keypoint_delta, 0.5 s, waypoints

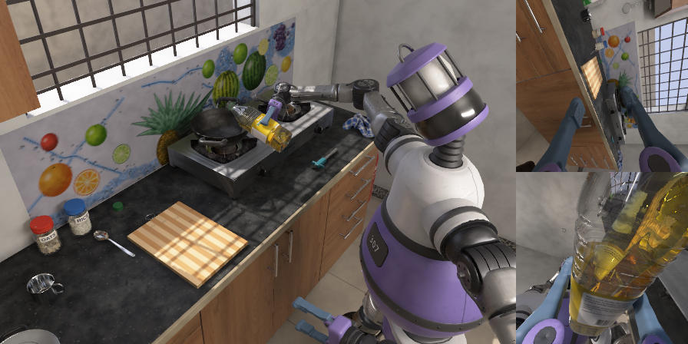R 19 795 1356, -39 27 -88, -13 93 34, 75. L 102 855 605, -74 18 65, -13 -98 12, 60. Camera 1049, 0 59 81, 100 0 0

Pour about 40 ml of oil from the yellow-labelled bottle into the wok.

R496497500500504502504496498 L501500500
